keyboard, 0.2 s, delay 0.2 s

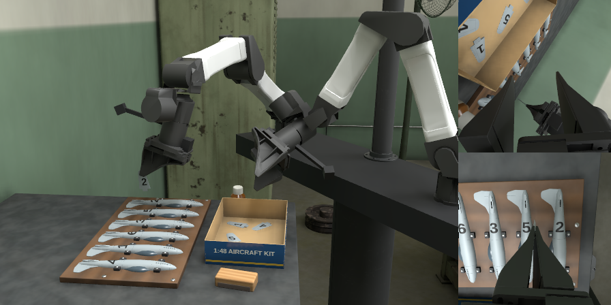R -203 349 1050, -30 95 0, 23 7 97, 1. L 63 350 986, -78 37 -51, 0 -81 -59, 50. Camera 458, 0 28 96, 100 1 0

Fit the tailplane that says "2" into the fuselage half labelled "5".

R> a6 f10 w1 i2 q2 j2 x1 L> a1 s3
